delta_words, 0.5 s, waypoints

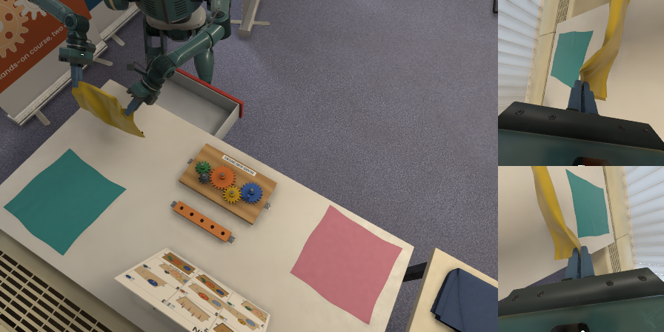R -577 958 770, -11 64 -76, -35 -74 -57, 3. L -369 955 653, -64 63 -45, 32 75 58, 3. Base. Camera 1955, 5 90 43, 100 -6 0

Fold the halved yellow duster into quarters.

R left 12 down 22 near 15 tipaway 2 cw 1 tipleft 1 close 3 L left 6 down 22 near 20 tipaway 3 cw 3 tipleft 2 open 2 B500500500
